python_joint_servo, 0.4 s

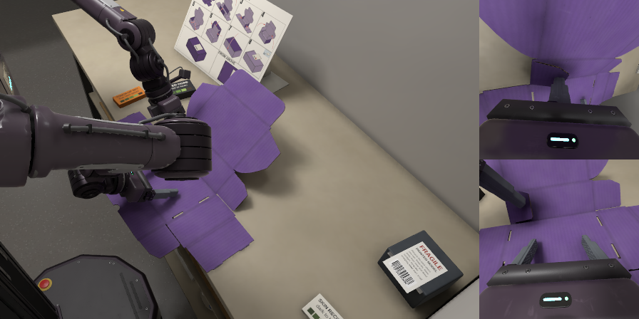R joints 65 4 -137 101 -30 -91 165, 363 -5 858, 84 6 -54, 7 -100 0, 90. L joints 63 48 -97 102 -38 -12 140, 451 82 895, 19 -45 -87, 10 -88 47, 0. Torso joints 851. Base. Camera 198 -618 1665, 35 55 -76, 87 -48 6
right.servo_j([1.127, 0.065, -2.390, 1.757, -0.526, -1.581, 2.878])
right.gripper.move(0.090)
left.servo_j([1.103, 0.842, -1.695, 1.784, -0.663, -0.210, 2.441])
left.gripper.move(0.000)
torso.move(0.851)
base.move(0.000, 0.000, 0.000)

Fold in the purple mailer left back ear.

right.servo_j([1.123, 0.067, -2.391, 1.751, -0.527, -1.558, 2.877])
left.servo_j([1.083, 0.959, -1.695, 1.883, -0.637, -0.167, 2.441])
